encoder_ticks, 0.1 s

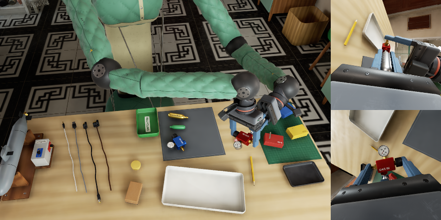R joints 64 -6 -62 65 -140 91 122, 901 272 129, 29 7 -96, -85 -44 -29, 82. L joints 24 31 -7 92 -92 63 -163, 888 313 142, 52 -80 -30, -14 -43 89, 21. Torso joints 695. Camera 1373 -118 920, -64 15 -76, 24 97 -2
2777,1984,1339,2792,459,3083,3435,82,2326,2397,1972,3096,998,2760,192,21,695

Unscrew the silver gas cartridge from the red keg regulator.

2777,1984,1339,2792,458,3083,3436,72,2324,2392,1978,3097,992,2763,428,0,696
